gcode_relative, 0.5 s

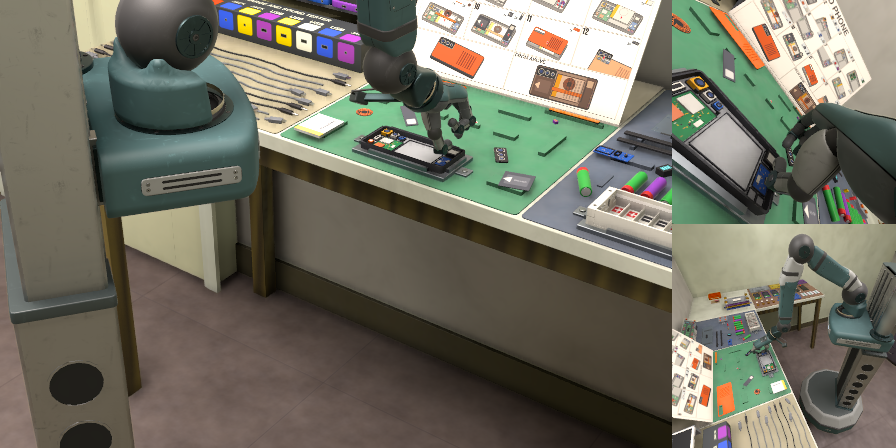R 526 214 30, 29 -4 -96, 79 57 22, 8, tips 17 30 106, 18 64 108, 7 43 73. Base. Camera -100 -1131 767, 26 82 -51, 95 -30 0

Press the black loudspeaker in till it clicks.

G91 G1 X20.6 Y12.6 Z21.6 A4.4 B3.1 C-4.7 S28.3
M100 (thumb) -2.4 -12.5 4.1
M100 (index) -2.1 13.0 3.2
M100 (middle) 0.0 -0.3 1.2
